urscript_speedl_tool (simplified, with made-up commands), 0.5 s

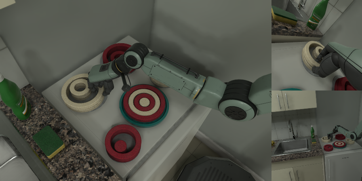R -122 716 500, -7 100 1, -98 -7 17, 4, tips 20 39 148, 21 73 150, 8 53 87, -13 49 76. Base. Camera 1614, 3 81 58, 100 -3 0

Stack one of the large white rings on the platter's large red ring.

speedl(in_tool([-0.002, -0.047, -0.088, -0.24, -0.01, -0.04]), a=5)
rq_move(255)
set_thumb([0.001, 0.002, 0.000])
set_index([0.000, -0.002, 0.000])
set_middle([0.000, 0.001, -0.013])
set_ring([0.000, 0.002, -0.010])
set_base([0.000, 0.000, 0.000])
